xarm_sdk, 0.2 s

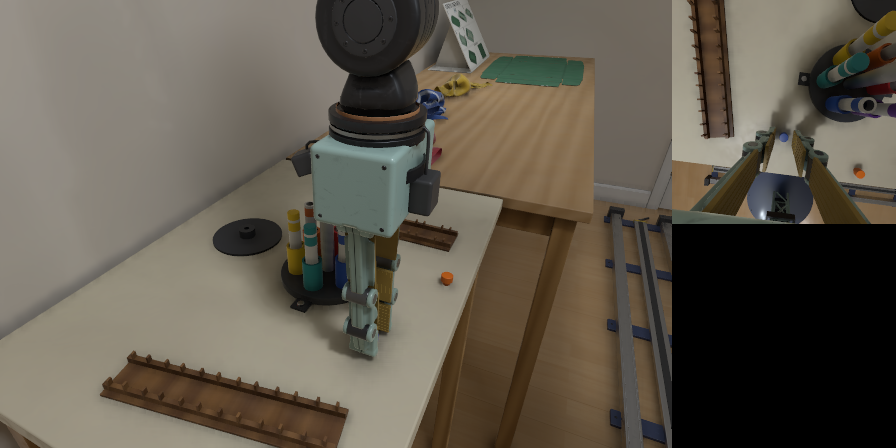R 645 59 34, 0 0 -100, 0 -100 0, 33. Camera 497 432 407, 40 -77 -50, -89 -45 -2
arm.set_servo_cartesian([645.3, 58.9, 33.6, -179.9, 0.1, -0.2])
arm.set_gripper_position(160)

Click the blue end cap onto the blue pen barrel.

arm.set_servo_cartesian([645.0, 58.7, 33.2, -179.9, 0.1, -0.2])
arm.set_gripper_position(35)
